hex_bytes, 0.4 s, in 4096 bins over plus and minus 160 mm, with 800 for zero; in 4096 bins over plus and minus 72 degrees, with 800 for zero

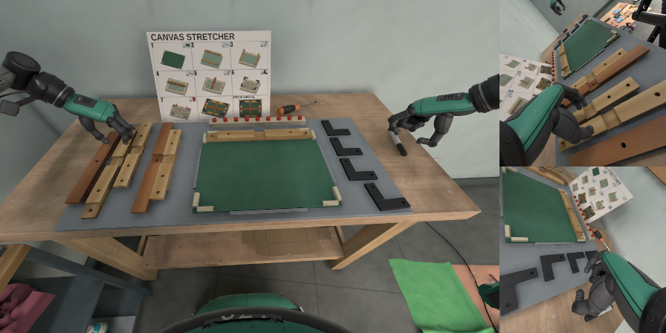R 408 331 372, 0 100 -1, -74 1 67, 23, tips 16 20 106, 17 73 108, 6 43 74, -10 41 66, -21 39 60. L -396 381 423, 0 100 1, -99 0 -11, 41, tips 15 -19 124, 24 -75 125, 6 -75 125, -10 -41 66, -22 -39 59. Base. Head -3 46. Camera 463, 0 77 64, 100 0 0

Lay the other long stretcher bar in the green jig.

800800800800800800C248008008008008008008008008008008008008008008008118838EB7FD80683E90B800800800800800800800800800800800800800800800800800800800800
